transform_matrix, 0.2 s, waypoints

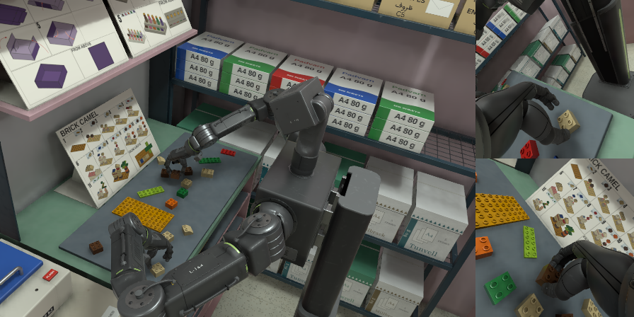R 531 -218 73, 0 -1 -100, 97 26 0, 26, tips 13 19 105, 20 58 105, 5 57 105, -9 36 47, -18 35 43. L 365 178 61, 0 0 -100, 42 91 0, 43, tips 13 -11 104, 20 -67 106, 5 -67 105, -8 -33 55, -18 -33 50. Base. Camera -49 920 1024, 24 -80 -56, -92 -38 14
right matrix: -0.262 0.965 -0.001 0.531 0.965 0.262 -0.005 -0.218 -0.005 -0.002 -1.000 0.073; gripper: 0.026; thumb: 0.013 0.019 0.105; index: 0.020 0.058 0.105; middle: 0.005 0.057 0.105; ring: -0.009 0.036 0.047; little: -0.018 0.035 0.043
left matrix: -0.909 0.416 0.000 0.365 0.416 0.909 0.000 0.178 0.000 0.000 -1.000 0.061; gripper: 0.043; thumb: 0.013 -0.011 0.104; index: 0.020 -0.067 0.106; middle: 0.005 -0.067 0.105; ring: -0.008 -0.033 0.055; little: -0.018 -0.033 0.050
base: 0.000 0.000 0.000

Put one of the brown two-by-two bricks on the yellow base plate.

right matrix: -0.055 0.998 0.000 0.542 0.998 0.055 -0.004 -0.062 -0.004 0.000 -1.000 0.073; gripper: 0.012; thumb: 0.014 0.036 0.100; index: 0.019 0.050 0.103; middle: 0.005 0.048 0.102; little: -0.017 0.033 0.044
left matrix: -0.909 0.416 0.000 0.364 0.416 0.909 -0.001 0.177 -0.001 -0.001 -1.000 0.061; thumb: 0.013 -0.012 0.105; middle: 0.005 -0.068 0.105; ring: -0.008 -0.033 0.054
base: 0.000 0.001 0.001
